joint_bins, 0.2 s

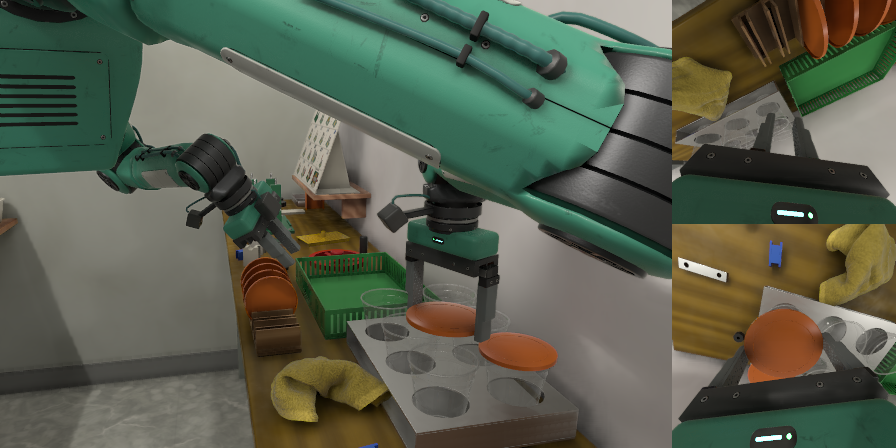R joints 56 45 -79 112 63 -85 56, 495 -194 172, 1 1 -100, -15 99 1, 102. L joints 28 42 -74 135 1 -86 30, 419 124 186, 63 -9 -77, 62 66 43, 26. Torso joints 818. Base. Camera 45 -685 452, 49 84 -23, 87 -50 0

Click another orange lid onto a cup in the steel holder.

128 128 128 128 128 128 128 213 129 130 141 126 157 120 138 60 127 128 128 128
